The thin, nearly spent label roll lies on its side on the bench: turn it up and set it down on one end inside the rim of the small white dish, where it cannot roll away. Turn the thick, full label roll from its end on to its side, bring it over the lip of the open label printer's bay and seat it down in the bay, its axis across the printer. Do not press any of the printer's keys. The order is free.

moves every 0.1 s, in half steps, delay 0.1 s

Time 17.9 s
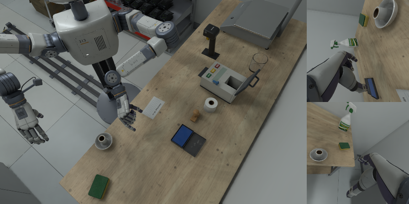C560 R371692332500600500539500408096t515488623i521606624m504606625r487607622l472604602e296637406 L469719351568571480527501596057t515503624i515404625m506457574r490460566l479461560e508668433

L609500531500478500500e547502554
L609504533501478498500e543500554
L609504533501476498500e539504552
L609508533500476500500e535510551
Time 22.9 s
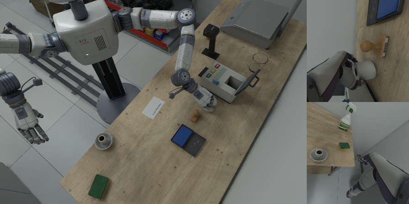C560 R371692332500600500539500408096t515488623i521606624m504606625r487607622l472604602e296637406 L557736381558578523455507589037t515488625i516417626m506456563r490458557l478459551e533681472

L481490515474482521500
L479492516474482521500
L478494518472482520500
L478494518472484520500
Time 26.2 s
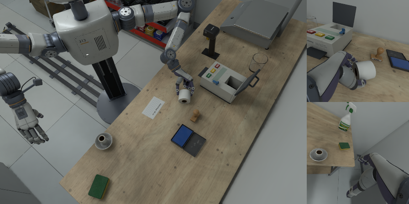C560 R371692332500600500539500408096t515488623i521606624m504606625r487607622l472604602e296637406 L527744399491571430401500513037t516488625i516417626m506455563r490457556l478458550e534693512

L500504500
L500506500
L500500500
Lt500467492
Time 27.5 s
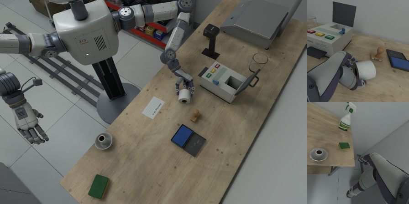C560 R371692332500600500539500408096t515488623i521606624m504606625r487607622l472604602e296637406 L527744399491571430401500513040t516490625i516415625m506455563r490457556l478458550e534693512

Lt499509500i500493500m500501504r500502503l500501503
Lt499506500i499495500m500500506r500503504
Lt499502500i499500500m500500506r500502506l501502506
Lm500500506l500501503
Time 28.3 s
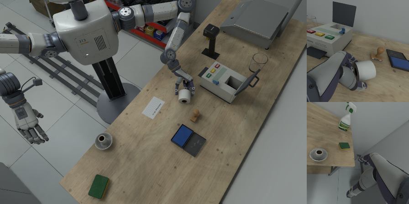C560 R371692332500600500539500408096t515488623i521606624m504606625r487607622l472604602e296637406 L527744399491571430401500513049t515497625i515410626m506456573r490460563l478460556e534693512

L500466500501502498500r500500502l501500502
L500458500504504497500
L500458500505510494500
L501464498507516490500l500501501
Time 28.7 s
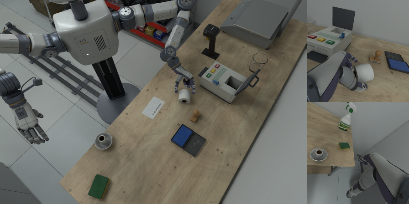C560 R371692332500600500539500408096t515488623i521606624m504606625r487607622l472604602e296637406 L527737399490572431401501515053t515499625i515407626m506456574r490460566l479460559e534691514

L501474498511522486500
L502484496515526483500
L500488496515528478500
L500488496515528478500
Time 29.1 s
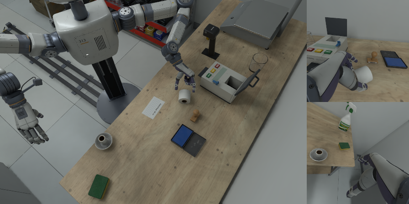C560 R371692333500600500539500408096t515488623i521606624m504606625r487607622l472604602e296637406 L527732399488578438405508529053t515499625i515407626m506456574r490460566l478461560e533691516

L499490497517528479500
L500490496517530479500
L500490496515530478500
L500490496515530478500
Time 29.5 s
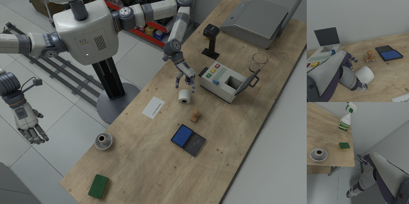C560 R371692332500600500539500408096t515488623i521606624m504606625r487607622l472604602e296637406 L527731399489586450415518549053t515499625i515407626m506456574r490460566l478461560e533690516

L498492495517530479500
L498492495517530479500
L498492495517530479500
L498492495514530480500
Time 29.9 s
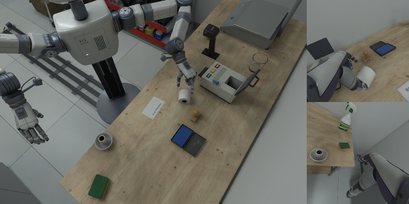C560 R371692332500600500539500408096t515488623i521606624m504606625r487607622l472604602e296637406 L527729398494593464433523571053t515499625i515407626m506456574r490460566l478461560e534689514

L497492492514530480500
L497492492517528479500
L497494492518528477500
L497498492517530479500
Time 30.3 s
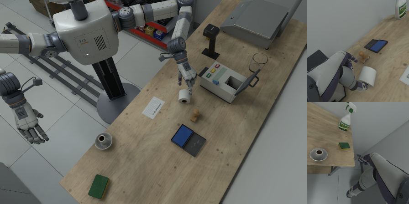C560 R371692333500600500539500408096t515488623i521606624m504606625r487607622l472604602e296637406 L527727397500596474451523584053t515499625i515407626m506456574r490460566l478461560e534689512

L497500492517530479500
L497502492515530478500
Re500500500 L497504492515530478500e503490479
L497506492515528478500
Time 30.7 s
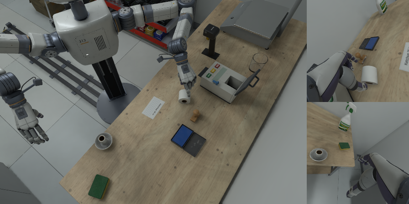C560 R371692332500600500539500408096t515488623i521606624m504606625r487607622l472604602e296637406 L527727396513598485476518595053t515499625i515407626m506456574r490460566l478461560e535688507

L496506494517528479500
L495508496516530481500
L497508496516528481500
L497508496513526482500
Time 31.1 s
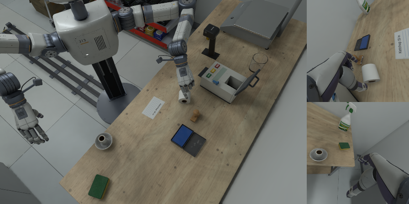C560 R371692332500600500539500408096t515488623i521606624m504606625r487607622l472604602e296637406 L527729395525597492499508600053t515499625i515407626m506456574r490460566l478461560e536687502

L497506496511520486500
L496506498508516488500
L500504500505508494500
hold
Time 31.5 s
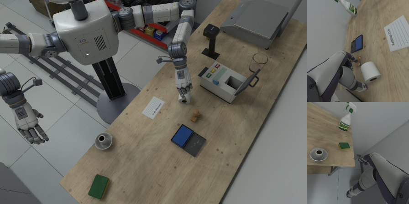C560 R371692332500600500539500408096t515488623i521606624m504606625r487607622l472604602e296637406 L526730394534594495513500599053t515499625i515407626m506456574r490460566l478461560e536687500

hold
L500498500
hold
hold
L500510500t500498500i500503500
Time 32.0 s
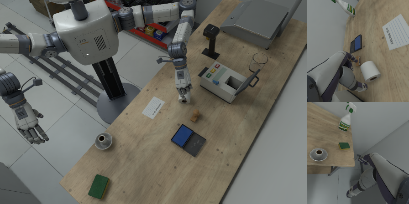C560 R371692332500600500539500408096t515488623i521606624m504606625r487607622l472604602e296637406 L527730395534594496513500599053t515499625i515407626m506456574r490460566l478461560e536686500

L500518500t500495500i500505500m500500499l501500499
L500526500t500497500i500503500m500501500
L498526499498500499500t500491500i500509500m500500499r500500499
L498522499t500501500i500501500m500500501r500500501
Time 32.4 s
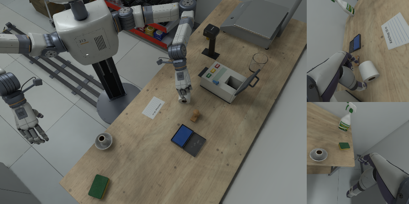C560 R371692332500600500539500408096t515488623i521606624m504606625r487607622l472604602e296637406 L527734395534594496513500599047t515496625i515411626m506457574r490460566l479461559e536688500

L500516500t500501500i500498500r500500501
L500508500t500503500l500500501
hold
hold
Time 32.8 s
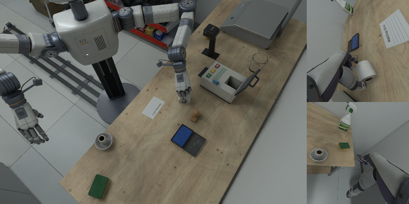C560 R371692332500600500539500408096t515488623i521606624m504606625r487607622l472604602e296637406 L526736394534594495513500599046t515495625i515411626m506457575r490460566l479461559e536688500

L500500500t500496500i500505500
Lt500490500i500511500
Lt500490500i500511500
Lt500491500i500504500
Lt500498500i500505500m500500499r500500499l500500499
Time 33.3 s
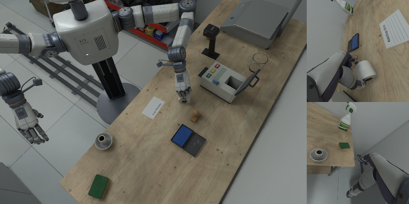C560 R371692332500600500539500408096t515488623i521606624m504606625r487607622l472604602e296637406 L526737394534594495513500599036t515488625i515419626m506456574r490460566l479461559e536688500

Lt501487498i502516498m500500497r500500497l500500498
Lt502476496i503527495l501500497
Lt502473495i503528494m500500497r500500497
Lt502469493i503530492m500500497r500500497l501499497
Lm500500497r500500497
Lm500500497r500500497l500500498
Lt502470494i503529493m500500497r500500497l500500498
hold
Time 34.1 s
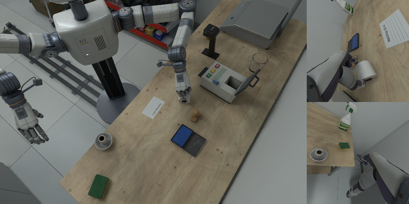C560 R371692332500600500539500408096t515488623i521606624m504606625r487607622l472604602e296637406 L526737394534594495513500599034t515488624i515421625m506456568r490460560l479461555e536688500

Lm500500497r500499497l500499498
L502492501
L506480501500502500500
L515460501500506500500m500499498r499499499l500499499
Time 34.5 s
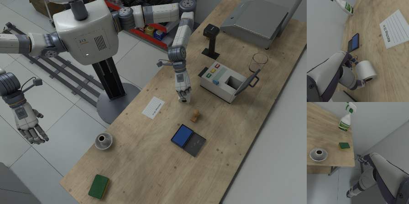C560 R371692332500600500539500408096t515488623i521606624m504606625r487607622l472604602e296637406 L527736395534594495513500599034t515488625i516421626m506456565r490459557l479460552e536688500

L527442504500510500500
L541426507500514500500
L556416509500520500500r500499499l500499499
L566414510500522500500
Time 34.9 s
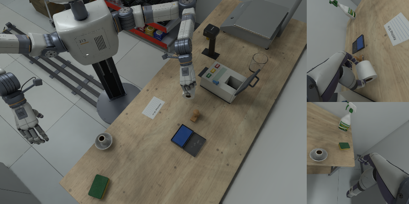C560 R371692332500600500539500408096t515488623i521606624m504606625r487607622l472604602e296637406 L533723395533594492521500598035t515488625i516421626m506455563r490459557l478459551e536686502

L576416513500524500500e498482504
L582424513500524500500e499482497
L589434514500524500500e501484485
L593450514500524500500e502486472
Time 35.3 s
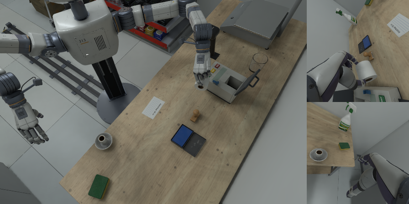C560 R371692332500600500539500408096t515488623i521606624m504606625r487607622l472604602e296637406 L552705398531594486539501592035t515488625i516421626m506455563r490458556l478458551e536683502

L600464513501524498500
L604482515501524498500
L606504516500524500500
L601522516500522500500
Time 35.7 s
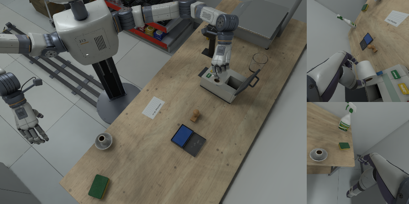C560 R371692332500600500539500408096t515488623i521606624m504606625r487607622l472604602e296637406 L573701401527594481555501584035t515488625i516421626m506455563r490458556l478458551e536681494

L593534514501520498500
L575536510501518498500
L556534507501514498500
L533522505499508497500
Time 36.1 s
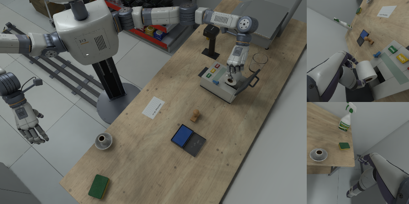C560 R371692332500600500539500408096t515488623i521606624m504606625r487607622l472604602e296637406 L588708403524594477566501575035t515488625i516421626m506455563r490458556l478458551e535680479

L515510505
hold
hold
Lt503469494r500499500
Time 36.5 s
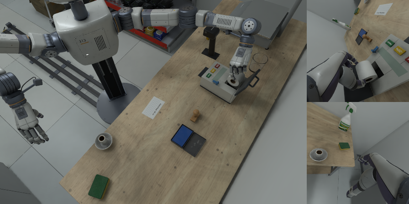C560 R371692333500600500539500408096t515488623i521606624m504606625r487607622l472604602e296637406 L590710403525594477567501575035t515488625i516421626m506455563r490458556l478458551e534681477

hold
L500500500
L499504502503498499500
L499508502
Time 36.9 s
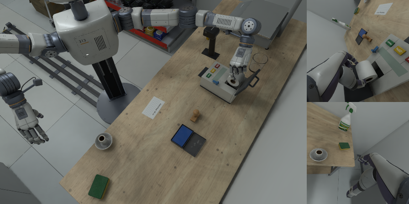C560 R371692332500600500539500408096t515488623i521606624m504606625r487607622l472604602e296637406 L590710403525594477566500575034t516488625i516421626m506455563r490457556l478458551e534681477

L499510502
L500510500
L498510499
L498510499
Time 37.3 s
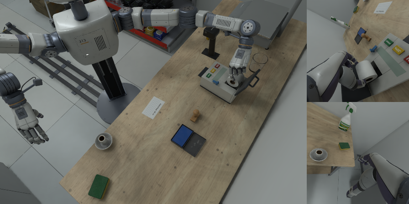C560 R371692332500600500539500408096t515488623i521606624m504606625r487607622l472604602e296637406 L591712403526594478566499575034t516488625i516421626m506455563r490457556l478458551e535682478

L499512502
L499512502
L500510500
L500510500
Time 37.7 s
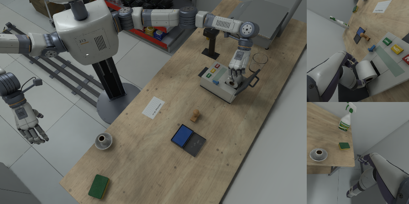C560 R371692332500600500539500408096t515488623i521606624m504606625r487607622l472604602e296637406 L590715404526594478566499575034t516488625i516421626m506455563r490457556l478458551e535683479

L500510500
L500512500
L500510500
L499510502
